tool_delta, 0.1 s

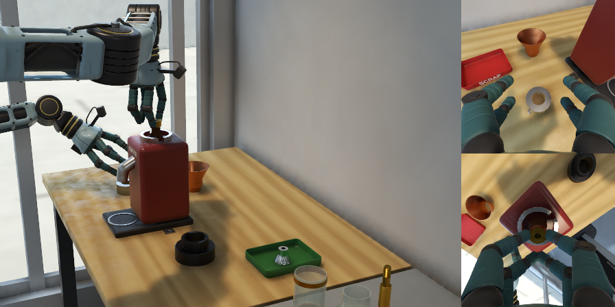R -182 399 1387, 0 100 0, -27 0 -96, 17, tips 18 -17 130, 19 16 130, -19 4 127, -19 -6 127. L -275 556 1554, 81 59 -2, -3 0 -100, 72, tips 19 44 131, 19 -44 131, -19 -45 131, -19 44 131. Base. Camera 642, 0 33 95, 100 -1 0

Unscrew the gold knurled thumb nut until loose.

R504511500500500425485t500524488i500464478m500474481r500526482 L500500500500500500501t500500500i500499500m500500500 B500500500
